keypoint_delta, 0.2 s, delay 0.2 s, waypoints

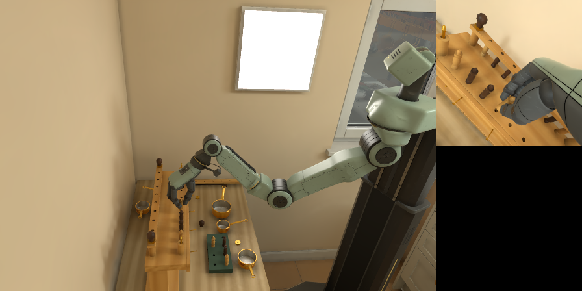R -100 836 969, 0 100 0, -94 0 -35, 4, tips 20 45 148, 31 69 150, 8 66 149, -14 52 67. Base. Camera 1147, 3 51 86, 100 -5 0

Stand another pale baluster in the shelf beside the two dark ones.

R507516505484500494492498497t501508497i498492497m500499499r500499501
